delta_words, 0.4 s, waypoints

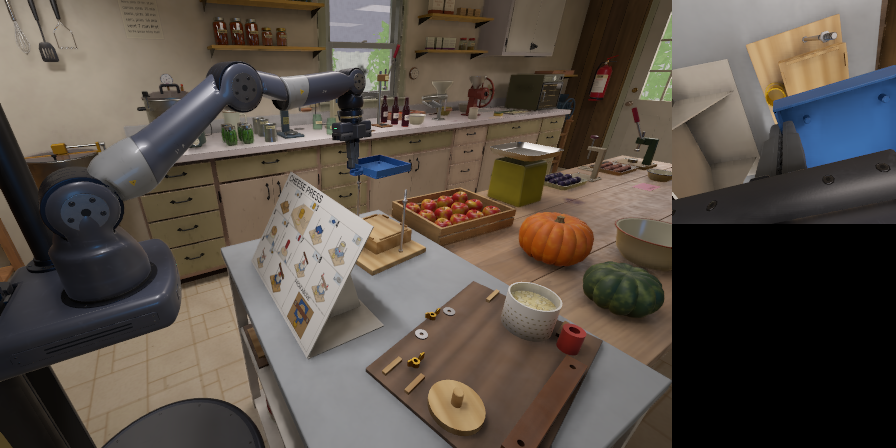R 49 254 946, 5 100 -7, 82 0 58, 2. Base. Camera 541, -1 43 90, 100 1 0

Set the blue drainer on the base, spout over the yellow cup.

R right 9 down 134 away 6 tipright 1 close 2
